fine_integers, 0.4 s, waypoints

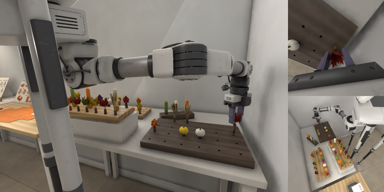R 756 -357 108, 0 1 -100, 93 -36 0, 39. Base. Camera 49 -531 382, 65 72 -23, 73 -68 -5
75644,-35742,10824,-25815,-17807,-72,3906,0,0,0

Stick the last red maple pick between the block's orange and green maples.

76804,-30480,14902,-25790,-17795,-8,3260,-68,-1,3
